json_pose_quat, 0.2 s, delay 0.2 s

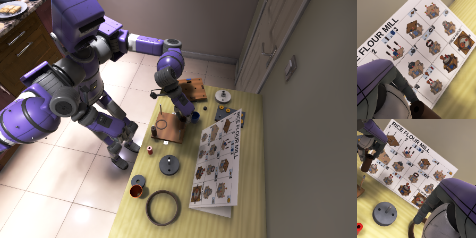R 458 -215 1164, -1 0 -100, 94 34 -1, 18, tips 15 24 124, 15 70 125, 6 43 74, -10 40 66. L 585 36 1048, 1 0 -100, -99 11 -1, 11, tips 15 -28 124, 15 -65 125, 7 -44 66, -10 -42 58. Base. Camera 806 -394 1786, -27 48 -83, 86 51 1
{"right": {"position": [0.458, -0.215, 1.164], "rotation": [0.001, -0.576, -0.817, 0.003], "gripper": 0.018, "thumb": [0.015, 0.024, 0.124], "index": [0.015, 0.070, 0.125], "middle": [0.006, 0.043, 0.074], "ring": [-0.010, 0.040, 0.066]}, "left": {"position": [0.585, 0.036, 1.048], "rotation": [0.002, -0.667, 0.745, -0.003], "gripper": 0.011, "thumb": [0.015, -0.028, 0.124], "index": [0.015, -0.065, 0.125], "middle": [0.007, -0.044, 0.066], "ring": [-0.010, -0.042, 0.058]}, "base": [0.000, 0.000, 0.000]}

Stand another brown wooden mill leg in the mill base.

{"right": {"position": [0.458, -0.215, 1.163], "gripper": 0.017, "ring": [-0.010, 0.040, 0.065]}, "left": {"position": [0.581, 0.030, 1.046], "rotation": [0.000, -0.667, 0.745, -0.002], "gripper": 0.000, "thumb": [0.016, -0.034, 0.123], "index": [0.016, -0.059, 0.124], "middle": [0.007, -0.045, 0.066], "ring": [-0.010, -0.042, 0.059]}}
